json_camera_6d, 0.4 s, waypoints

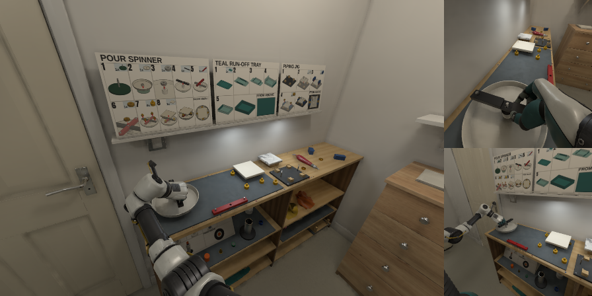R -211 215 747, -28 57 77, 89 -15 44, 8, tips 15 32 124, 15 64 125, 6 45 62, -10 43 56, -22 42 51. Base. Head -38 24. Camera 618, 2 -90 -44
{"arm": {"position": [-0.211, 0.215, 0.747], "rotation": [-0.365, -0.806, 0.465, 0.886, -0.148, 0.438], "gripper": 0.008, "thumb": [0.015, 0.032, 0.124], "index": [0.015, 0.064, 0.125], "middle": [0.006, 0.045, 0.062], "ring": [-0.010, 0.043, 0.056], "little": [-0.022, 0.042, 0.051]}, "base": [0.000, 0.000, 0.000], "head": [-0.655, 0.419]}

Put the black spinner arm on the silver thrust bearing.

{"arm": {"position": [-0.211, 0.222, 0.751], "rotation": [-0.365, -0.807, 0.464, 0.886, -0.148, 0.439], "gripper": 0.000, "thumb": [0.018, 0.058, 0.113], "index": [0.020, 0.037, 0.114], "middle": [0.006, 0.045, 0.063], "ring": [-0.010, 0.043, 0.056], "little": [-0.021, 0.042, 0.051]}, "base": [0.000, 0.000, 0.000], "head": [-0.655, 0.420]}
